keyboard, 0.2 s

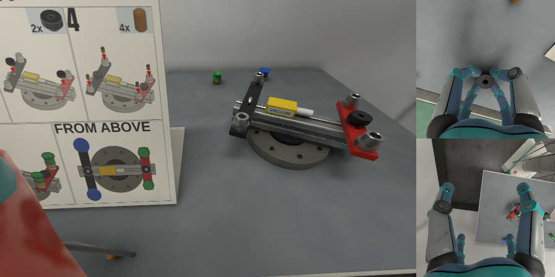R 489 -102 90, 0 100 0, -83 0 56, 126, tips 0 -73 123, 72 0 123, 0 72 123, -72 0 123. L -558 239 339, -1 100 0, 95 1 -30, 25, tips 0 19 122, 19 0 122, 0 -20 122, -20 0 122. Base. Head 34 46. Camera 257, 0 72 70, 100 0 0

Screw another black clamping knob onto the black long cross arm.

L> d14 r24 w5 q3 x15
